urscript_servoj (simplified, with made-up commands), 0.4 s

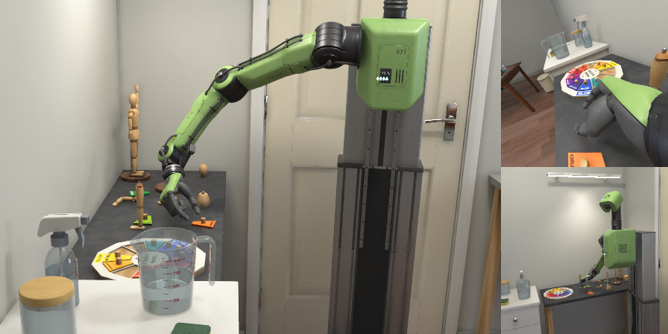R joints -46 62 56 54 112, 223 -531 58, 28 69 -67, 91 -41 -4, 22, tips 15 21 124, 15 72 125, 6 43 74, -10 40 66. Torso joints 788. Base. Camera 1840 -110 651, -95 -15 -26, -16 99 2
servoj([-0.7959, 1.0833, 0.9777, 0.9448, 1.9487])
rq_move(197)
set_thumb([0.015, 0.021, 0.124])
set_index([0.015, 0.072, 0.125])
set_middle([0.006, 0.043, 0.074])
set_ring([-0.010, 0.040, 0.066])
set_torso([0.788])
set_base([0.000, 0.000, 0.0000])

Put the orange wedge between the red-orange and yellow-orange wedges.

servoj([-0.8674, 1.0579, 0.8669, 1.1411, 1.7476])
set_middle([0.006, 0.043, 0.073])
set_ring([-0.010, 0.041, 0.065])
set_torso([0.786])
